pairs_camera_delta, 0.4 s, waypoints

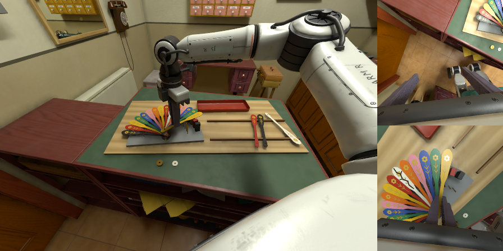R -52 -11 521, 0 72 69, 57 57 -59, 8. L -408 47 153, 0 72 69, 91 -28 29, 128. Base. Head -24 44. Camera 431, 0 -72 -69

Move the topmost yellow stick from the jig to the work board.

R: position x=+1 y=-16 z=-15 grip=-8 | base forward=+0 left=+0 turn_left=+0.0 | head pan=+0.1 tilt=-0.1
